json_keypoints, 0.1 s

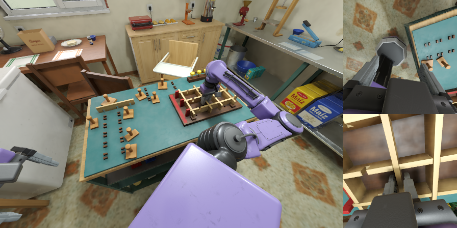R 233 -570 67, 0 0 -100, -53 -85 0, 21. L 370 110 251, 0 0 -100, 48 -88 0, 94. Base. Head -52 52. Camera 96 -60 560, 38 -49 -78, -79 -61 0
{"right": {"points": [232.8, -569.7, 186.5, 243.8, -552.3, 66.5, 222.1, -587.1, 66.5]}, "left": {"points": [369.8, 110.3, 370.6, 397.3, 60.4, 250.6, 342.5, 160.3, 250.6]}, "base": [0.0, 0.0, 0.000], "head": [-0.914, 0.901]}

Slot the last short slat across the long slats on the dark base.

{"right": {"points": [233.4, -569.0, 202.4, 244.6, -551.8, 82.4, 223.0, -586.6, 82.4]}, "left": {"points": [369.9, 110.3, 370.5, 397.3, 60.4, 250.5, 342.6, 160.4, 250.5]}}
